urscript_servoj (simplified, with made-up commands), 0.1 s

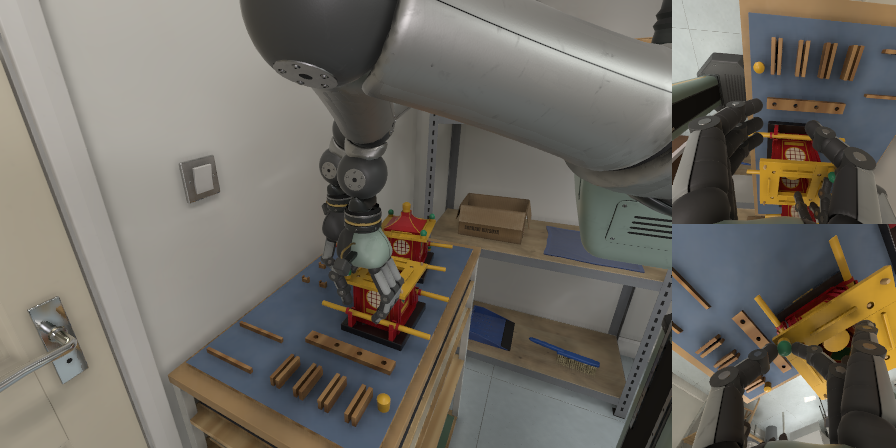R joints 110 -12 -121 76 -63 27 -61, 520 91 169, -1 -4 -100, -51 -86 4, 13, tips 0 -16 145, 23 85 142, 0 15 146, -23 78 145. L joints 119 43 -123 128 -68 9 -9, 419 209 188, 0 0 -100, 100 0 0, 49, tips 0 34 145, 23 -33 147, 0 -32 147, -23 -32 147. Torso joints 790. Base. Camera 188 670 556, 48 -79 -39, -86 -51 -5
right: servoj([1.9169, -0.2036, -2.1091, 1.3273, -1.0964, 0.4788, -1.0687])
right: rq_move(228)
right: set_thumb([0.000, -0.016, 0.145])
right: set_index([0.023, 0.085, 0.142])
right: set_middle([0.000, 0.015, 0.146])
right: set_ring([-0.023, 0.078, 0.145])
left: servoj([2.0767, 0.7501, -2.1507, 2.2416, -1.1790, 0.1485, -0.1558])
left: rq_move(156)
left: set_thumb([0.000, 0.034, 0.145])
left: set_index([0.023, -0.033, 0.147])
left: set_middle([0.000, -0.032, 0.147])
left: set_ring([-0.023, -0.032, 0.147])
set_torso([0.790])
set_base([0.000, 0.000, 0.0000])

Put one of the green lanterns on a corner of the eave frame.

right: servoj([1.9167, -0.2059, -2.1101, 1.3229, -1.0968, 0.4810, -1.0705])
right: rq_move(227)
right: set_index([0.023, 0.086, 0.141])
right: set_middle([0.000, 0.016, 0.146])
left: rq_move(155)
set_base([0.000, 0.000, -0.0001])
